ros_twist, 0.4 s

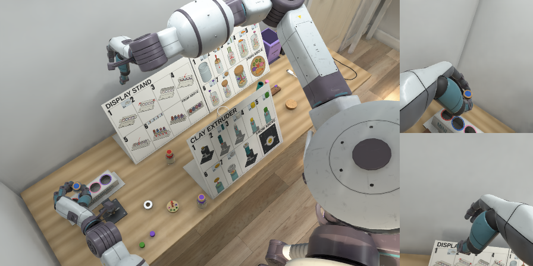R 810 -283 443, 34 -1 -94, 66 -71 24, 67, tips 21 14 153, 30 102 155, 6 102 155. L 877 55 158, 45 -74 -50, -89 -33 -32, 22, tips 22 -35 153, 30 -77 155, 6 -79 155. Base. Camera 311 347 1185, 18 -53 -83, -95 -32 0

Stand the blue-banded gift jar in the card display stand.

right_twist: {linear: {x: 0.000, y: 0.000, z: 0.000}, angular: {x: 0.00, y: 0.00, z: 0.00}}
right_gripper: {position: 0.067}
right_thumb: {thumb_x: 0.000, thumb_y: 0.000, thumb_z: 0.000}
right_index: {index_x: 0.000, index_y: 0.000, index_z: 0.000}
right_middle: {middle_x: 0.000, middle_y: 0.000, middle_z: 0.000}
left_twist: {linear: {x: 0.003, y: -0.006, z: -0.038}, angular: {x: 0.01, y: 0.00, z: 0.02}}
left_gripper: {position: 0.007}
left_thumb: {thumb_x: 0.000, thumb_y: 0.000, thumb_z: 0.000}
left_index: {index_x: 0.000, index_y: 0.000, index_z: 0.000}
left_middle: {middle_x: 0.000, middle_y: 0.000, middle_z: 0.000}
cmd_vel: {linear: {x: 0.000, y: 0.000}, angular: {z: 0.000}}
